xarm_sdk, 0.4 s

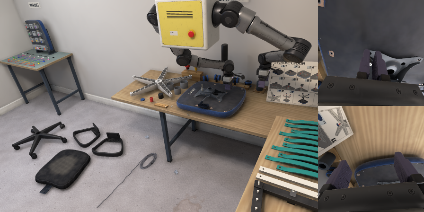R 337 -357 828, -1 0 -100, -100 -2 1, 90. L 335 -116 747, -1 0 -100, -100 1 1, 10. Base. Camera -1225 -672 1640, 67 53 -52, 55 -82 -14
right.set_servo_cartesian([337.3, -356.9, 828.3, 179.6, 0.0, -89.0])
right.set_gripper_position(818)
left.set_servo_cartesian([335.1, -115.5, 746.5, 179.6, 0.1, -90.4])
left.set_gripper_position(87)
base.move(0.0, 0.0, 0.0)

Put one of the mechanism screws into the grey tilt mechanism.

right.set_servo_cartesian([337.2, -357.1, 828.4, 179.6, 0.0, -89.0])
left.set_servo_cartesian([334.1, -114.6, 737.2, 180.0, -0.2, -89.8])
left.set_gripper_position(61)
base.move(-0.1, 0.2, 0.0)
